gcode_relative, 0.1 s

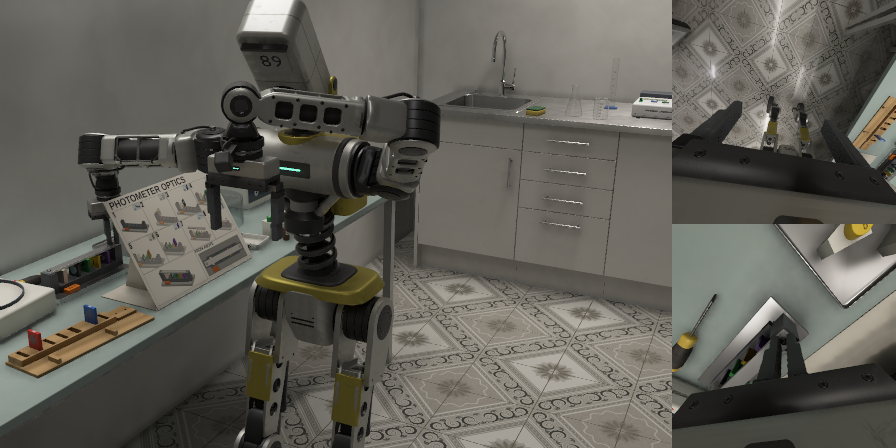R -79 -687 891, 0 0 -100, -83 56 0, 9. L 448 126 1216, 0 0 -100, 0 -100 0, 110. Base. Camera 1479 832 1639, -84 -44 -32, -46 89 0

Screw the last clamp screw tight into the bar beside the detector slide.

T1 G91 G1 X0.0 Y0.0 Z0.0 A0.0 B0.0 C0.0 S49.3
